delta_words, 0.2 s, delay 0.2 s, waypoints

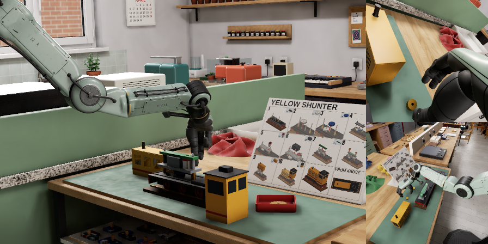R 29 440 1912, 1 100 5, 11 -5 99, 54, tips 20 19 148, 31 93 150, 9 93 150, -13 48 79. Camera 532, -1 17 99, 100 4 0

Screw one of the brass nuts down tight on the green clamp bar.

R down 12 tipaway 0t500499500i500500500m500500500r500500500
